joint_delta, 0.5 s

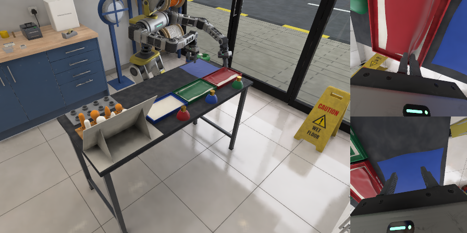R joints 82 -1 -92 89 -98 88 17, 365 89 112, 0 0 -100, -96 30 0, 63. L joints 77 34 -91 63 80 -61 -76, 616 236 59, 29 -9 -95, -91 28 -30, 7. Torso joints 422. Base. Camera 1145 -1499 967, -39 66 -64, 86 51 0

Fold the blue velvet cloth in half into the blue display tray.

L509511503520499488508519 B500500500
